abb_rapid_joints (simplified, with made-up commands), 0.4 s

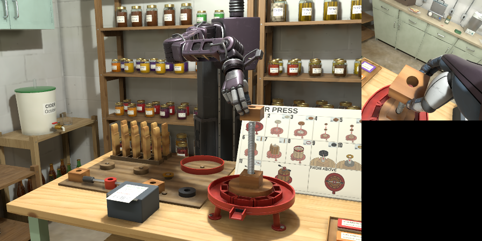R joints 78 43 -76 72 49 -63 82, 679 -260 318, 23 27 -93, 76 -64 0, 50, tips 13 9 105, 20 71 105, 5 71 105, -8 34 48, -18 34 43. Torso joints 809. Base. Camera 1653 -746 526, -94 28 -22, 29 96 -2
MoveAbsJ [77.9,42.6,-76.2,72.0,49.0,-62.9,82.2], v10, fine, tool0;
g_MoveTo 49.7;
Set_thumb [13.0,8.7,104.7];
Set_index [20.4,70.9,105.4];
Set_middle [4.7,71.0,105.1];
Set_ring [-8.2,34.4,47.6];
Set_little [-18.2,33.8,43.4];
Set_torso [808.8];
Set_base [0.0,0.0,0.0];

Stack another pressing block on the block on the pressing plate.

MoveAbsJ [74.6,42.3,-76.2,71.0,47.5,-59.8,83.3], v80, fine, tool0;
g_MoveTo 35.0;
Set_thumb [16.5,48.0,92.5];
Set_index [18.8,49.9,102.3];
Set_middle [4.2,50.1,99.3];
Set_ring [-8.2,34.5,47.3];
Set_little [-17.9,33.8,43.4];
Set_base [-0.1,0.1,0.0];
